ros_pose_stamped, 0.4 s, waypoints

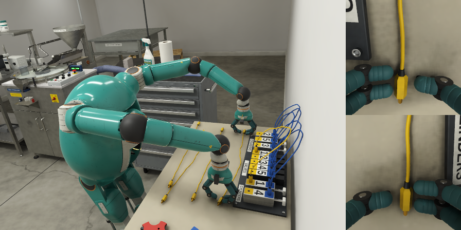R 576 -166 6, 1 -6 -100, 100 -8 1, 23, tips 0 -21 129, 12 19 131, -12 19 131. L 583 359 1, 1 7 -100, -100 0 -1, 22, tips 0 21 130, 12 -19 131, -12 -19 131. Base. Camera 763 -923 737, -38 82 -43, 92 37 -10
right_pose: {position: {x: 0.5758, y: -0.1657, z: 0.0055}, orientation: {x: 0.735, y: 0.677, z: -0.016, w: 0.023}}
right_gripper: {position: 0.0227}
right_thumb: {thumb_x: 0.0000, thumb_y: -0.0207, thumb_z: 0.1293}
right_index: {index_x: 0.0115, index_y: 0.0191, index_z: 0.1309}
right_middle: {middle_x: -0.0115, middle_y: 0.0191, middle_z: 0.1309}
left_pose: {position: {x: 0.5830, y: 0.3588, z: 0.0006}, orientation: {x: -0.705, y: 0.708, z: 0.021, w: 0.031}}
left_gripper: {position: 0.0225}
left_thumb: {thumb_x: 0.0000, thumb_y: 0.0205, thumb_z: 0.1296}
left_index: {index_x: 0.0115, index_y: -0.0190, index_z: 0.1306}
left_middle: {middle_x: -0.0115, middle_y: -0.0191, middle_z: 0.1305}
base: {forward: 0.0000, left: 0.0000, turn_left: 0.000}

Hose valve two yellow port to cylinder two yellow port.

right_pose: {position: {x: 0.5776, y: -0.1650, z: -0.0085}, orientation: {x: 0.735, y: 0.677, z: -0.020, w: 0.025}}
right_gripper: {position: 0.0234}
right_thumb: {thumb_x: 0.0000, thumb_y: -0.0208, thumb_z: 0.1295}
right_index: {index_x: 0.0115, index_y: 0.0198, index_z: 0.1304}
right_middle: {middle_x: -0.0115, middle_y: 0.0189, middle_z: 0.1307}
left_pose: {position: {x: 0.5830, y: 0.3588, z: -0.0094}, orientation: {x: -0.706, y: 0.708, z: 0.020, w: 0.031}}
left_gripper: {position: 0.0227}
left_thumb: {thumb_x: 0.0000, thumb_y: 0.0211, thumb_z: 0.1296}
left_index: {index_x: 0.0115, index_y: -0.0189, index_z: 0.1307}
left_middle: {middle_x: -0.0115, middle_y: -0.0197, middle_z: 0.1304}
base: {forward: 0.0001, left: 0.0002, turn_left: 0.000}
